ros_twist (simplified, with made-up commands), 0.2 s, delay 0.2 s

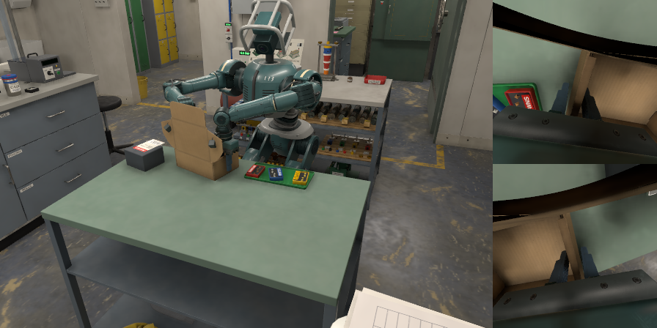R 502 -86 40, 0 0 -100, 0 -100 0, 24. L 504 122 34, 0 0 -100, -1 -100 0, 24. Base. Camera 1467 1010 706, -69 -56 -45, -62 78 -3

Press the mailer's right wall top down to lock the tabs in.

right_twist: {linear: {x: -0.002, y: 0.002, z: 0.153}, angular: {x: 0.00, y: 0.00, z: 0.00}}
right_gripper: {position: 0.024}
left_twist: {linear: {x: -0.002, y: -0.001, z: 0.152}, angular: {x: 0.00, y: 0.00, z: 0.00}}
left_gripper: {position: 0.024}
cmd_vel: {linear: {x: 0.000, y: 0.000}, angular: {z: 0.00}}
